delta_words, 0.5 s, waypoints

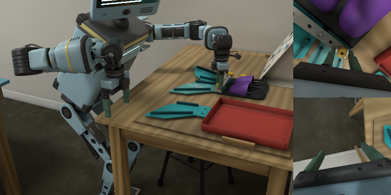R -119 534 1012, 0 100 0, 47 0 88, 110. L 338 646 1438, 0 100 -1, 1 -1 -100, 38. Base. Camera 703, -1 44 90, 100 3 0

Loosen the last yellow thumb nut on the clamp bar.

R right 0 L right 0 cw 46 tipright 1 close 38 B500500500
